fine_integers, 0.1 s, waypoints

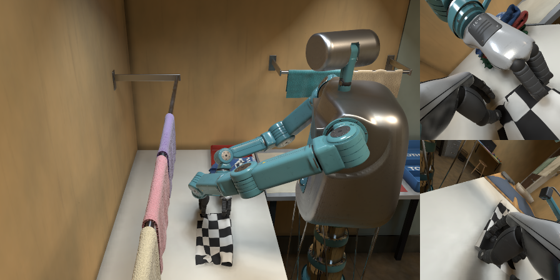R 415 -51 26, 0 0 -100, -18 98 0, 29, tips 15 25 125, 21 69 125, 4 69 125. L 508 -32 27, 0 0 -100, -25 97 0, 27, tips 15 -26 124, 21 -68 125, 4 -68 125. Base. Camera 220 1208 986, 18 -88 -45, -98 -21 0
41544,-5125,2604,2852,-31276,-39,2872,1550,2481,12479,2140,6851,12532,419,6856,12511,50837,-3244,2731,-3956,31139,50,2732,1490,-2561,12418,2116,-6772,12510,410,-6814,12537,0,0,0

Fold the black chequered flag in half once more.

41522,-5035,1815,2859,-31295,71,2892,1516,2340,12471,2143,6843,12534,415,6940,12518,50789,-3284,1867,-3960,31214,43,2718,1498,-2563,12422,2117,-6749,12567,408,-6759,12442,-1,-3,-4
